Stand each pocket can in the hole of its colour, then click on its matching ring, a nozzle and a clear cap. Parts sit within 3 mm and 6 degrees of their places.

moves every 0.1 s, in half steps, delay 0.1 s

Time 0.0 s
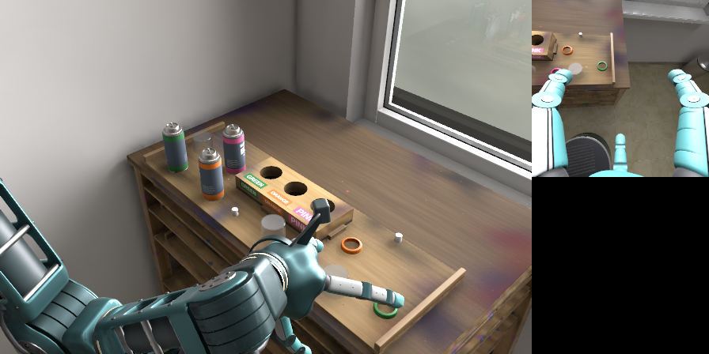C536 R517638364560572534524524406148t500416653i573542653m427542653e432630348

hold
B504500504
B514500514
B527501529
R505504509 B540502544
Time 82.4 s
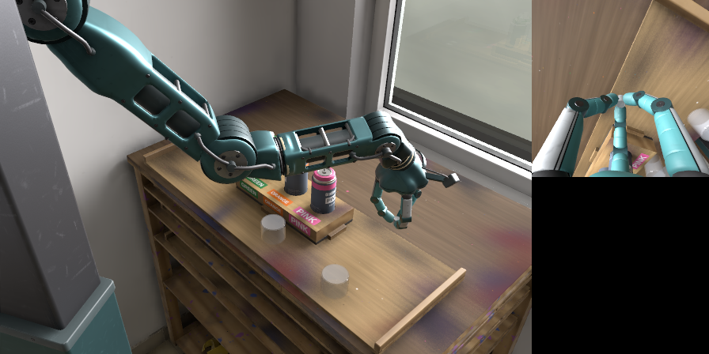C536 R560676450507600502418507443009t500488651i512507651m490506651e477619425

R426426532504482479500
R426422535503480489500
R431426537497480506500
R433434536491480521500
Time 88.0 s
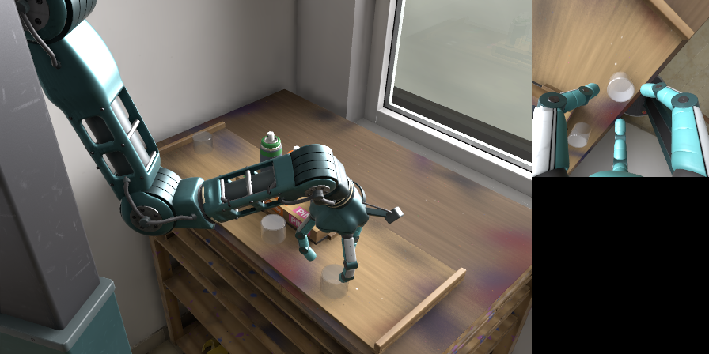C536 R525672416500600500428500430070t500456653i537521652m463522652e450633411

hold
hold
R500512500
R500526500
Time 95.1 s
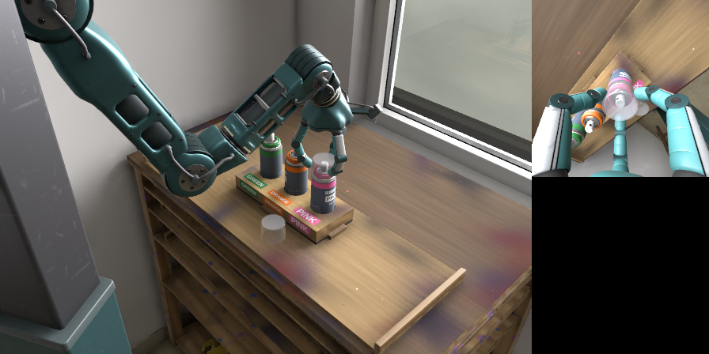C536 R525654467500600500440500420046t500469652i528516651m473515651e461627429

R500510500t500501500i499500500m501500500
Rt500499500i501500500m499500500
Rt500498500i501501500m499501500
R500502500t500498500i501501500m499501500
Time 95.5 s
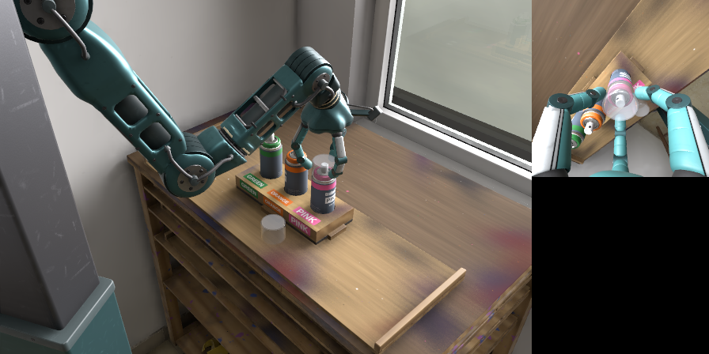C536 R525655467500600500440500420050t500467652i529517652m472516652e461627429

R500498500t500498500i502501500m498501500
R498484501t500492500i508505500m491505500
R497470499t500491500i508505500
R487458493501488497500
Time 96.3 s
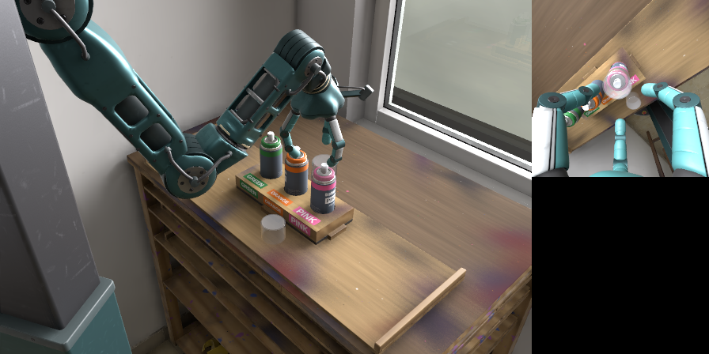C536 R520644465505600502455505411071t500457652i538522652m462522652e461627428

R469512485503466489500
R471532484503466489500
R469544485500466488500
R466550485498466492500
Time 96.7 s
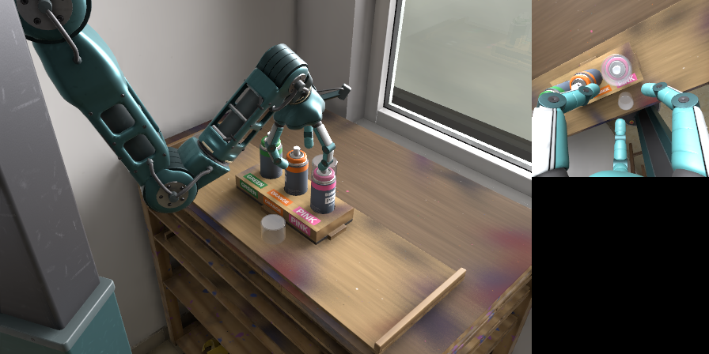C536 R513648461513599507479510403071t500457652i538522653m462522652e453631423

R468550484496466497500
R468550484493466504500
R469550485490466510500
R472550486489466513500
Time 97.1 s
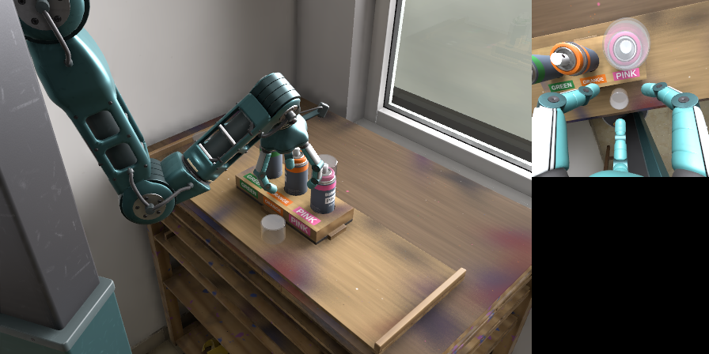C536 R506658458512599506503506400071t500457652i538522653m462522652e445634420

R473548488490466515500
R472546486492468514500
R473542488492470511500
R478534489497476506500
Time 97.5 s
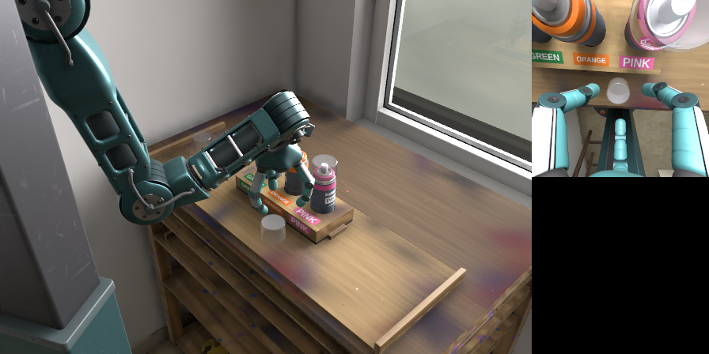C536 R500668455502600501527501404071t500457652i538522653m462522652e444634419

R485522494498484501500
R494510497
R497504499
hold
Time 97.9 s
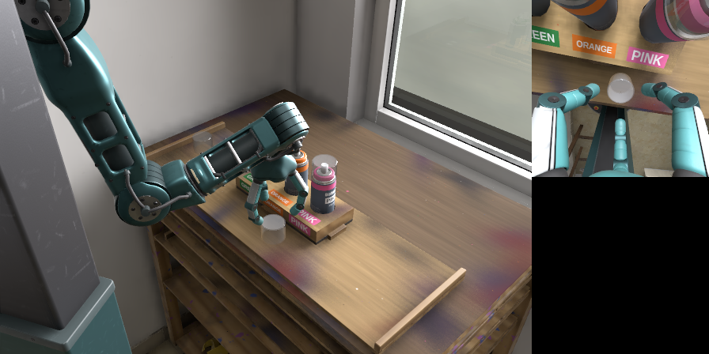C536 R497672454501600500536500407071t500457652i538522653m462522652e443634419

hold
hold
R500512500
R500526500
R499540498
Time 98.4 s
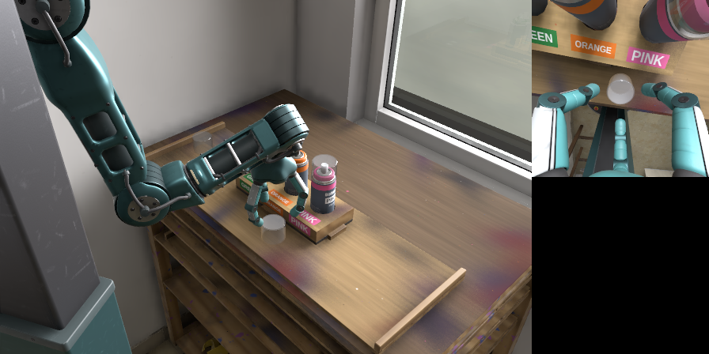C536 R497674454500600500536500407071t500457652i538522653m462522652e443634419

R502546499
R502540499
R500528500
R500514500
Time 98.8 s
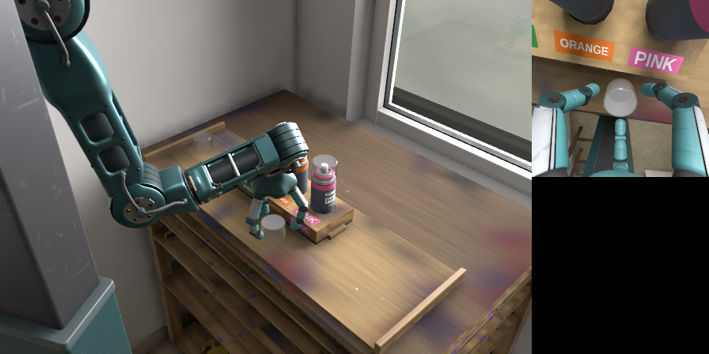C536 R497682453500600500536500407071t500457652i538522653m462522652e441634418

hold
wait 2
Rt500505501i495497500m504498501
Rt500511501i490494500m509495501
Rt500512500i489494500m510494500
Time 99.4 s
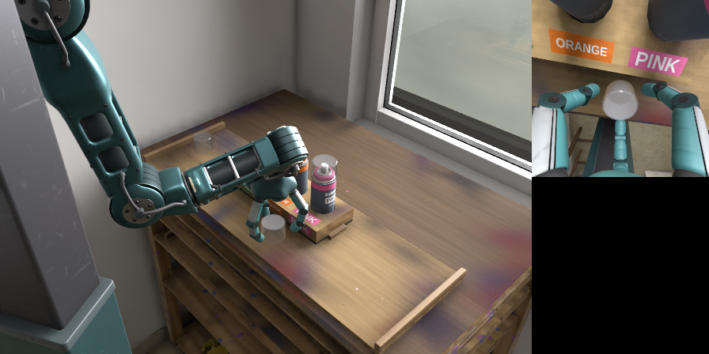C536 R497684453501600500536500407069t500457652i537522653m463522652e441634418

Ri490494500m510494500
Rt500505499i495497499m505497499
Rt500506498i493496497m506496498
R500492500
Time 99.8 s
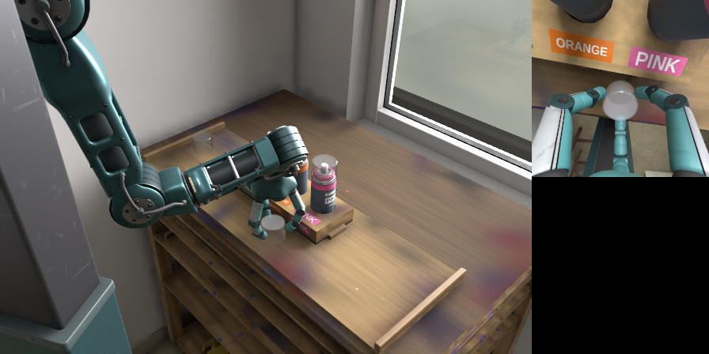C536 R497684453501600500536500407049t500467653i528516653m471516653e441634418

R500478500
R500456509502500499500
R497432520505502493500
R495414532508506486500
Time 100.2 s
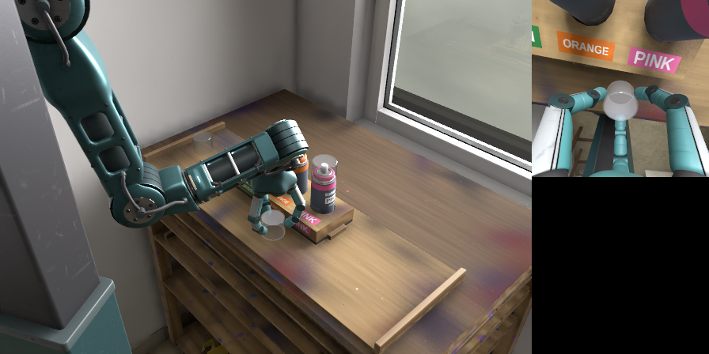C536 R497679454501600500536500407047t500468652i528516652m472516652e441634418

R495408540513508481500
R495406544515508482500
R496406546514508488500
R506412552506510499500
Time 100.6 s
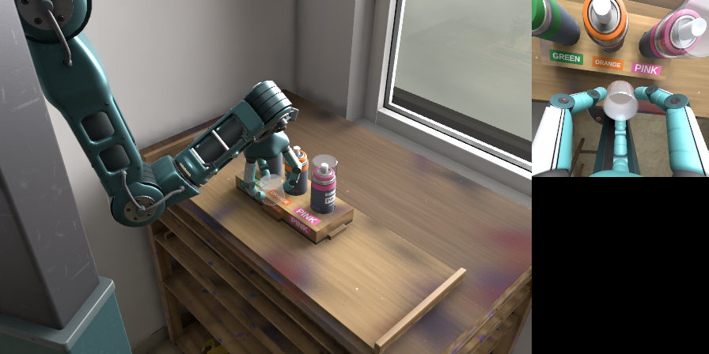C536 R497660462513599508532504405047t500468652i528516652m472516652e440634419

R523422561495512512500
R543444565488512520500
R562474566485512522500
R563496554489510518500
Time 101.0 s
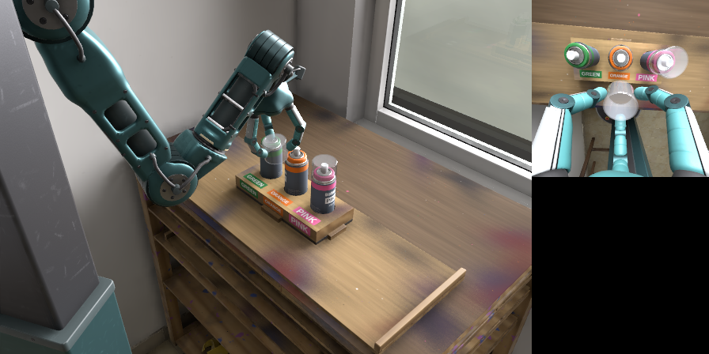C536 R500644474508599506524504403047t500468652i528516652m472516652e455629429

R547506535493508508500
R526506518
R508502507
R501500502502500499500
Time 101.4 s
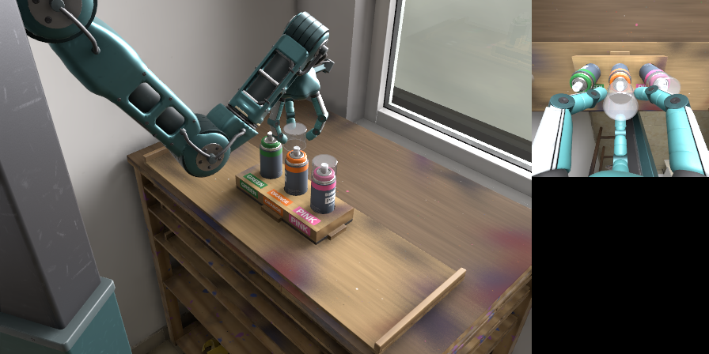C536 R510644482500600499518499402047t500468652i528516652m472516652e466623437

hold
hold
hold
hold
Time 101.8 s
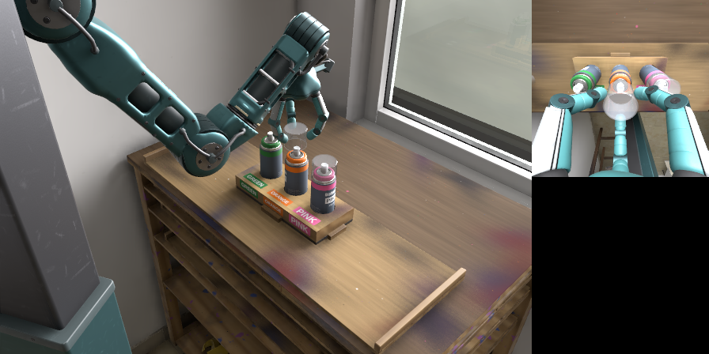C536 R510644483500600500518500402047t500468652i528516652m472516652e466623437

hold
R500510500
R502524503
R502534503
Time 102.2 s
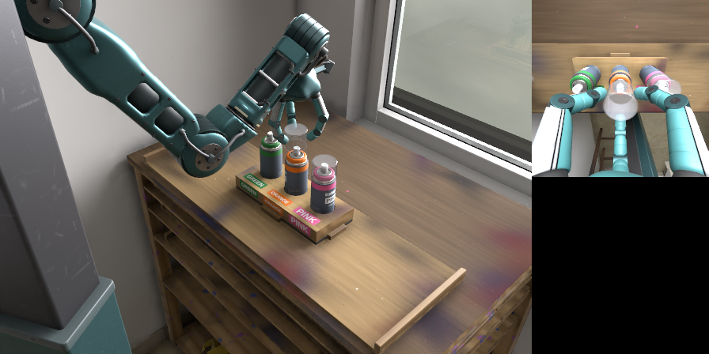C536 R511646483500600500518500402047t500468652i528516652m472516652e466623437

R502536503
R501530502
R501524502i495496499m505496498
R500522500
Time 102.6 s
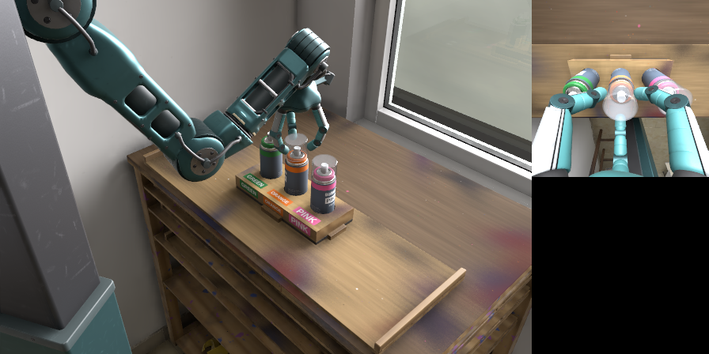C536 R511652483500600500518500402047t500468652i527516651m472516652e464624436

R500522500
Ri495496498m505496498
Ri495495498m505496498
hold
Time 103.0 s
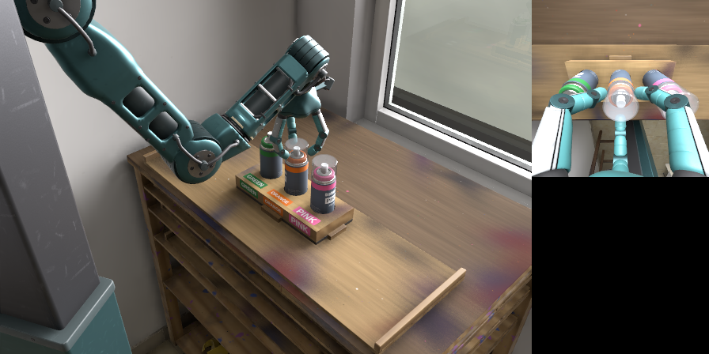C536 R511655483500600500518500402048t500469652i528516652m472516652e463625435

hold
Rt500509497i489492496m511493496
R500506500t500515495i481488492m518489493
R500514500t500517494i479487490m521487491
R500524500i479487491
R499532498i480487491
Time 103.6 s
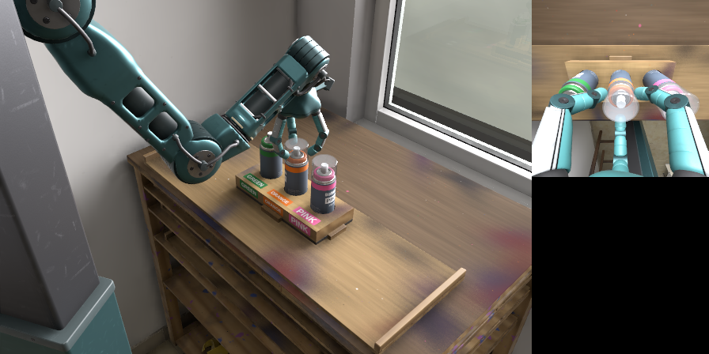C536 R511655483500600500518500402046t500470652i527516652m472516651e463625435

R497536499m520488492
R498538501
R500534500
R499524498
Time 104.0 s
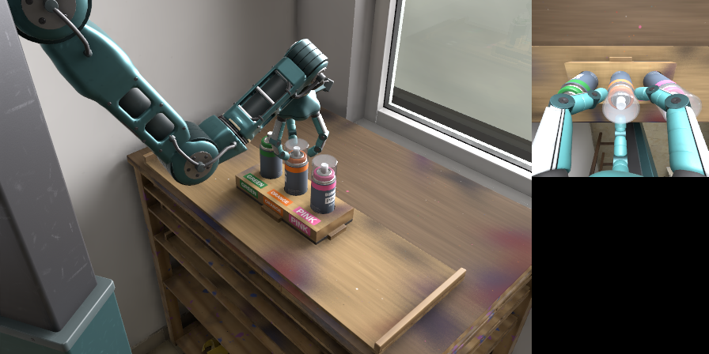C536 R511656483502600501518501402046t500470651i528516651m473516650e462625435

R499512498
R498500501
R497492499
R497492499
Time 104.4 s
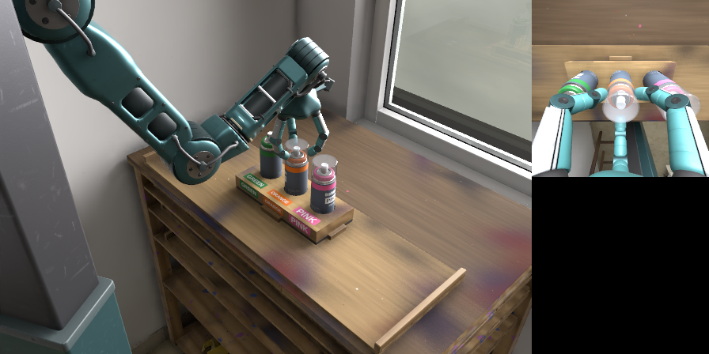C536 R511655483500600500518500402046t500470651i528516651m472516651e463625435

R499492498
hold
hold
hold
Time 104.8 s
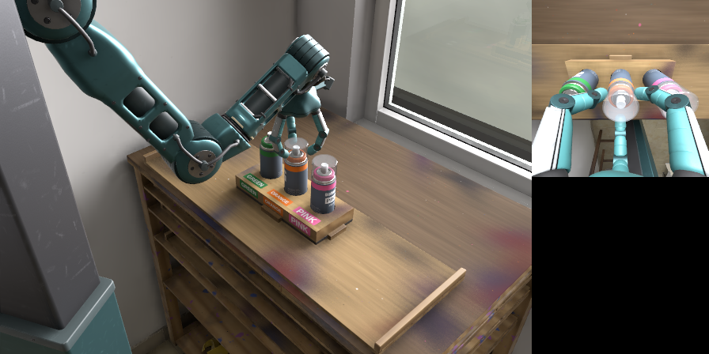C536 R511654483500600500518500402046t500470652i528516651m472516651e463625435

hold
R500506500t500508497i489494496m511494496
R500510500t500501500i499500500m501500500
Rt500499500i501500500m499500500
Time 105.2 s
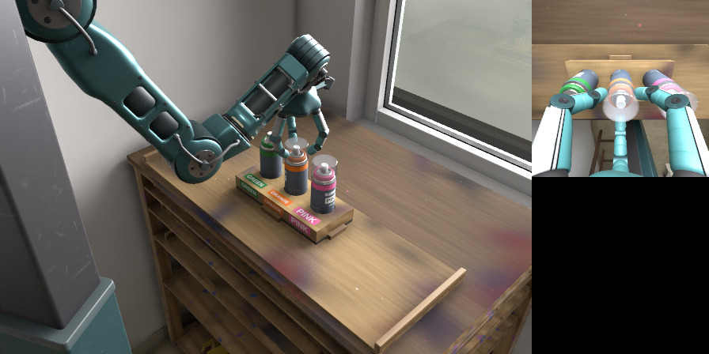C536 R511655483500600500518500402047t500470652i528516652m472516651e463625435

Rt500498500i501501500m499501500
R499502503t500498500i501501500m498501500
R499498503t500497500i502501500m498501500
R498484501t500491500i508505500m492504500
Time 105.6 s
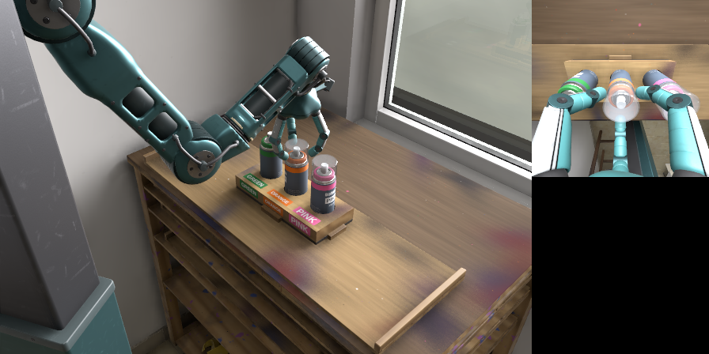C536 R511655483500600500518500402051t500467652i530517652m470517652e463625435

R497466502502500499500t500490500i508505500
R483446514506502494500m494503500
R465436531512502489500i502501501m497502501
R444452552516504484500
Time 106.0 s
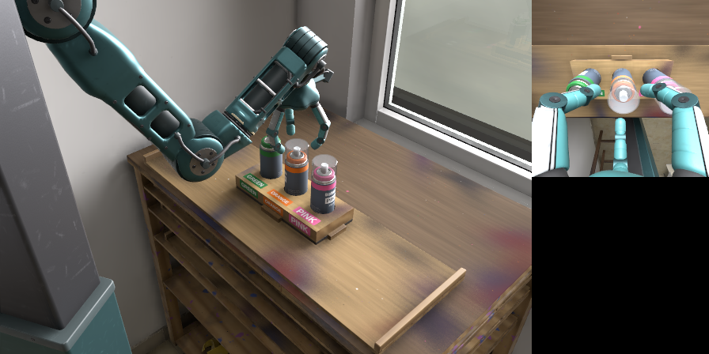C536 R510649485502600502517501402069t500458652i537522652m463521652e463624436

R428478568522504483500
R422504574525504484500
R424522573527506487500
R427536571524506493500
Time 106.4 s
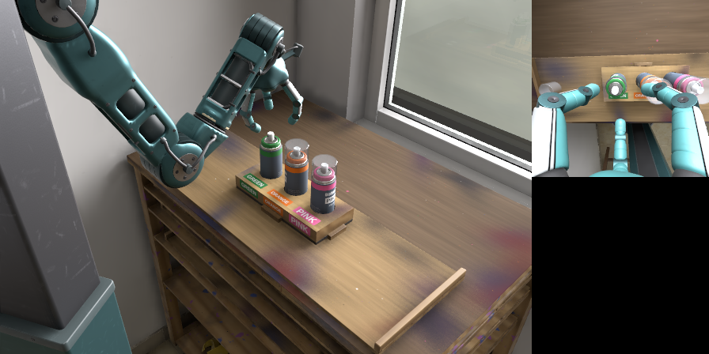C536 R496643498514598516516514402071t500457652i538522653m462522653e452629436

R431544569518504499500
R433550568511502503500
R434552570505502509500
R434550570496504514500
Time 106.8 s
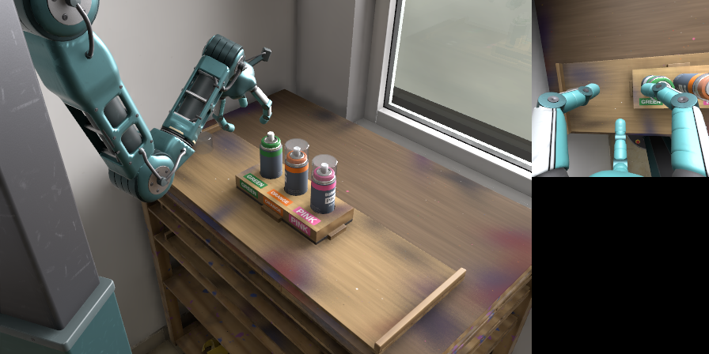C536 R481651512516595528513526404071t500457652i538522653m462522653e440633432

R435548571486504515500
R433548572479504516500
R433548572475504516500
R435548571473506513500
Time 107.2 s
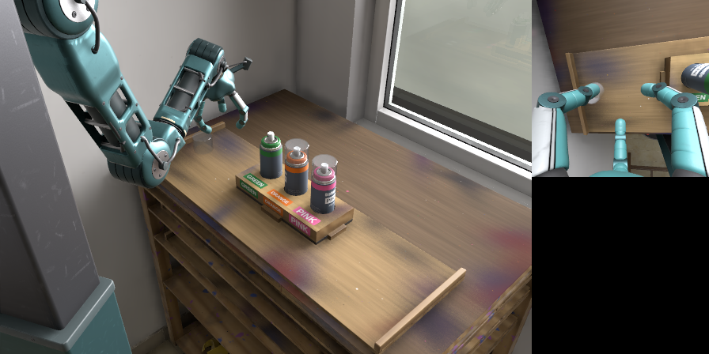C536 R467662527507598519508518402071t500457652i538522653m462522653e439630441

R441542566474504510500
R452532550482504505500
R469520531492502502500
R485510513
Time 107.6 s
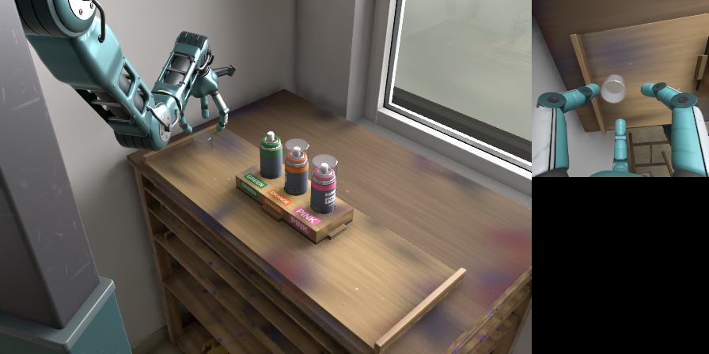C536 R454671539501600501503501400071t500457652i538522653m462522653e438623458

hold
hold
hold
hold
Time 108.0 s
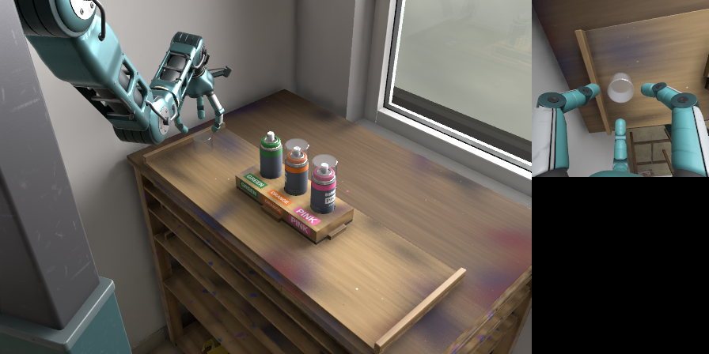C536 R452672541500600500503500400071t500457652i538522653m462522653e438622460

R502514499
R501528497
R501542497
R501546497
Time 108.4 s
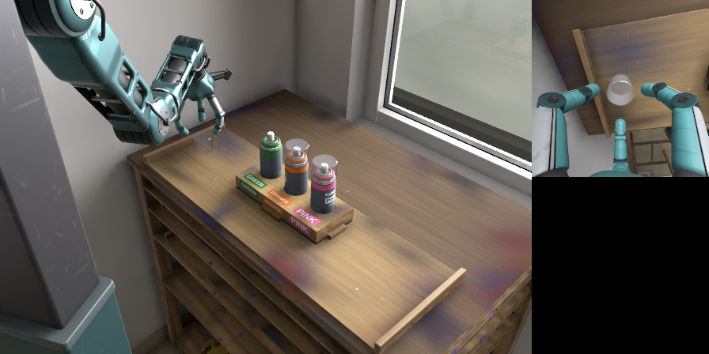C536 R452675541500600500503500400071t500457652i538522653m462522653e438622459

R502540499
R500528500
hold
R500504500
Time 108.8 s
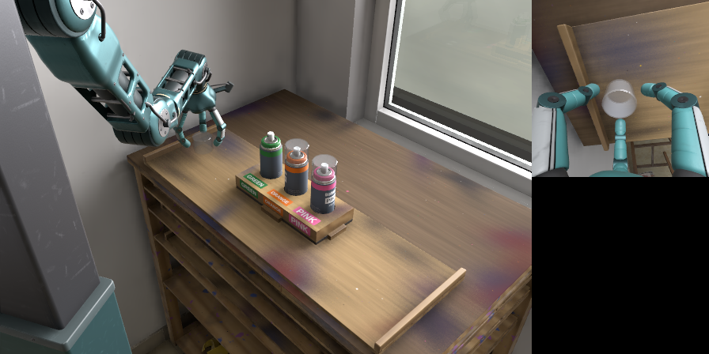C536 R452683540500600500503500400071t500457652i538522653m462522653e438622459

R500500500
hold
Rt500502501i497498500m503498500
Rt500508501i492496500m507496500
Rt500511501i489494500m511494500
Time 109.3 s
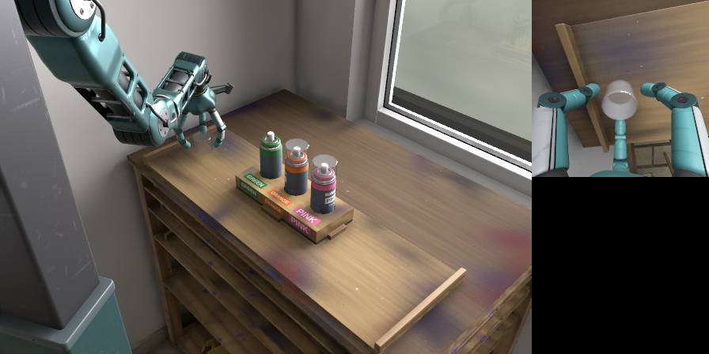C536 R452684540500600500503500400068t500458652i536521653m463521653e438622459

Rt500512500i489494500m511494500
Rt500503499i496498499m504498499
Rt500506498i492495497m507496498
R500498500m507496497
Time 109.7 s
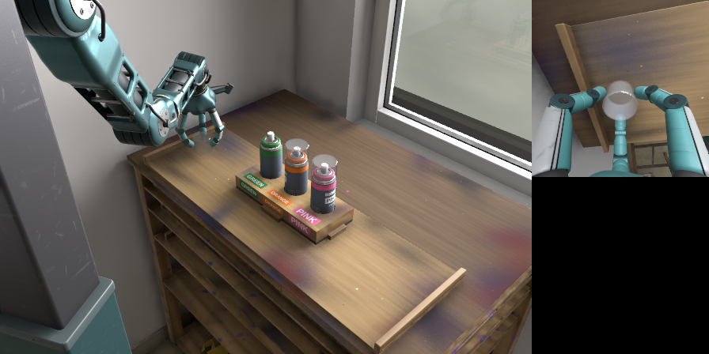C536 R452684540500600500503500400050t500467653i528516653m471517653e437622459

R503484498t500507498
R510468490
R529448470508498498500
R546434451518494495500
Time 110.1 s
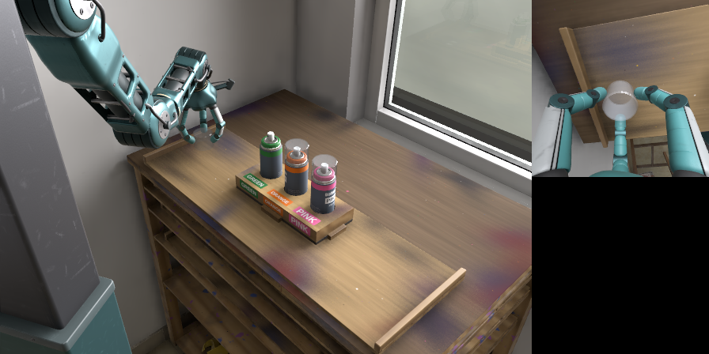C536 R454679539501600501503501400047t500468652i527516652m472516652e438623458

R555426439526492490500
R559424437530492488500
R559424437526492485500
R560424439522492486500
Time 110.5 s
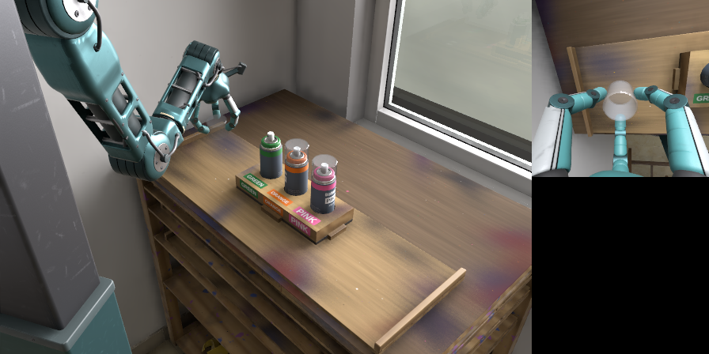C536 R466663528507598520509520402047t500468652i527516652m472516652e439630443

R561424441506494490500
R562426442489494497500
R566430442475492505500
R572444436468492509500
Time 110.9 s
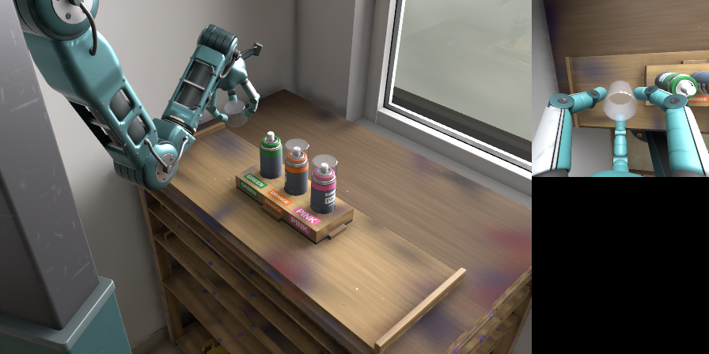C536 R479648516511597523515521403047t500468652i527516652m472516652e442631438

R577470434468492513500
R575494433470492517500
R558508444479494512500
R537512463490496506500
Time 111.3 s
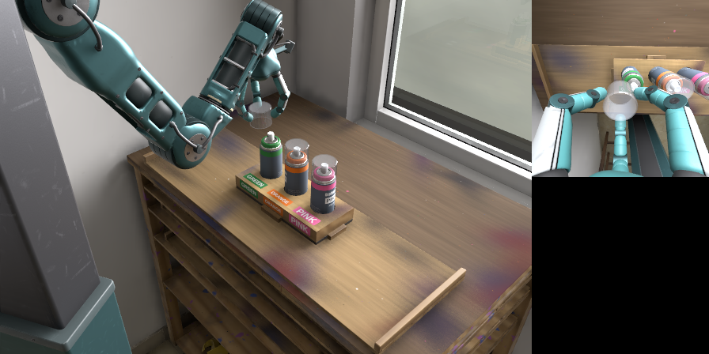C536 R494643502501600502520502402047t500468652i527516652m472516652e457624445

R516508484
hold
hold
hold
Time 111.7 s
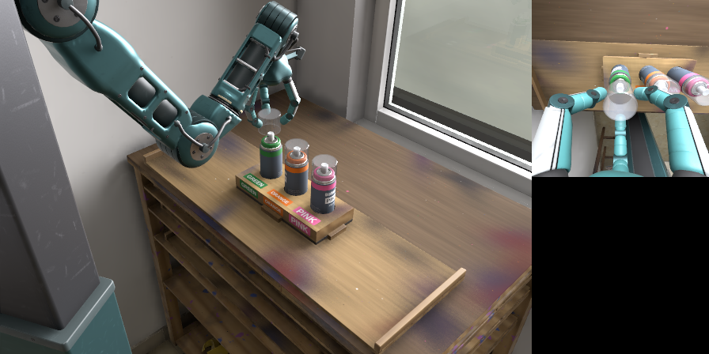C536 R497644498500600500521500402047t500468652i527516652m472516652e460623444

hold
hold
R500512500
R503524501
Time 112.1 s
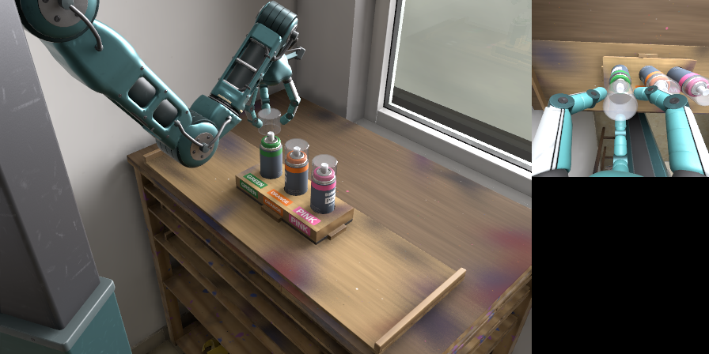C536 R497644499500600500521500402047t500468652i527516652m472516652e460623444

R504534503
R504534503
R501532502
R500524500
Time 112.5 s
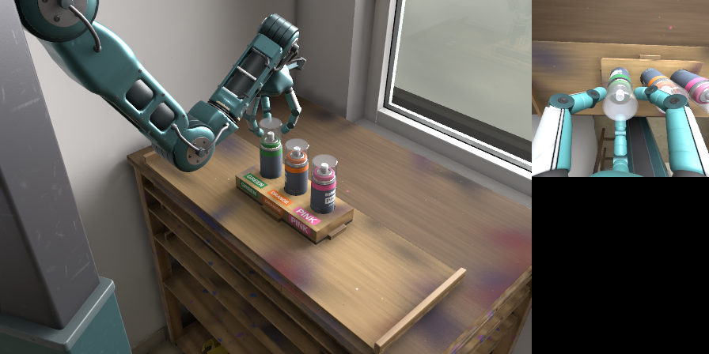C536 R498651499500600500521500402047t500468652i527516652m472516652e459624443

R500520500
R500518500
hold
hold
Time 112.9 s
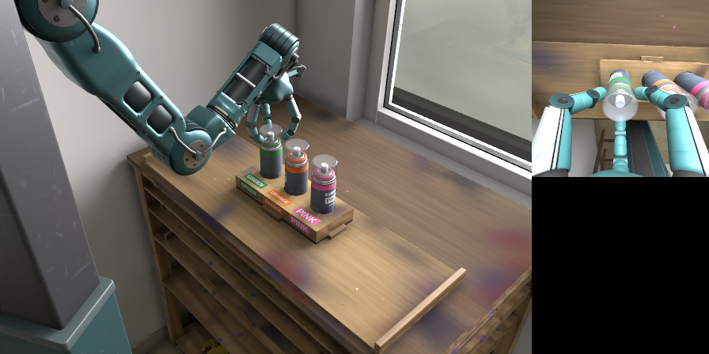C536 R498655499500600500521500402048t500468652i527516652m472516652e457625442

R500506500t500507498i490494497m509495497
R500508500t500513496i484490494m516491494
R500514500t500518494i478487490m522487491
R500524500
R499532498
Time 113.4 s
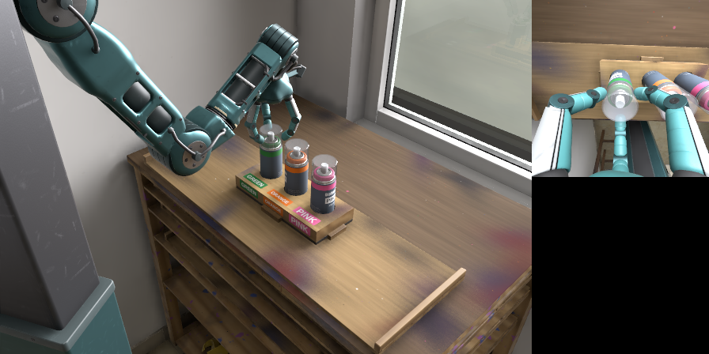C536 R498655499500600500521500402046t500468652i527516652m472516651e457625442

R499538498
R500538500t500518494
R500536500
R500524500
